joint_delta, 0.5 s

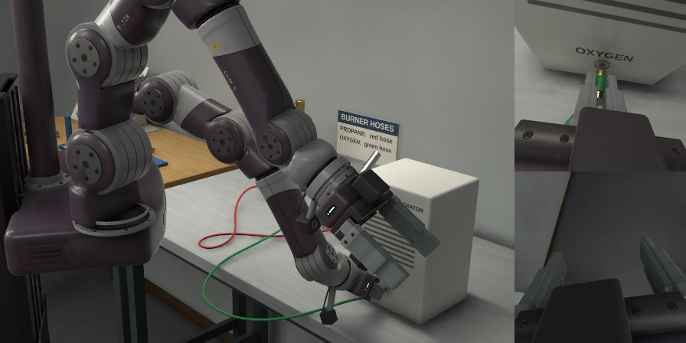R joints 39 4 28 114 13 -22 -8, 422 -514 368, 58 -58 -57, -71 -70 -1, 94. L joints -43 81 17 50 99 -52 -42, 570 -47 56, 69 42 -59, 50 -87 -3, 12. Torso joints 866. Base. Camera 83 -1222 742, 19 93 -32, 98 -20 0

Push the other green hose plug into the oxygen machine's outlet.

R494501498501515499488500 L531528480470490511473488 B500500500
